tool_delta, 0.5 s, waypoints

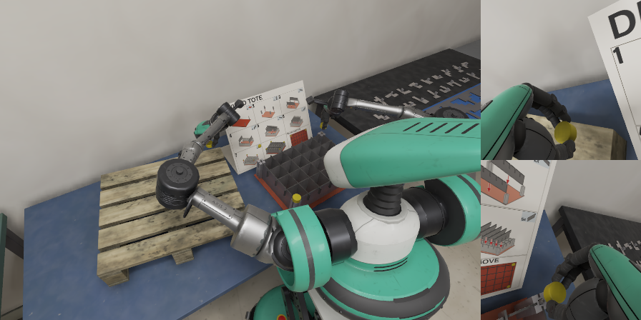R 363 710 899, 1 100 4, 26 -4 97, 22, tips 16 27 124, 24 65 125, 6 64 125, -10 43 56, -22 42 51. L -129 695 765, -3 100 3, 85 4 -53, 22, tips 16 -27 124, 24 -63 125, 7 -65 125, -10 -43 56, -22 -42 51. Base. Camera 858, 0 72 69, 100 1 0

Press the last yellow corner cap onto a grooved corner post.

R500494510501500502485t501521493i499491497m499489496r500499500l501499500 L544617497499499481485t502480494i498511497m499510496r500500500l500500500 B500500500
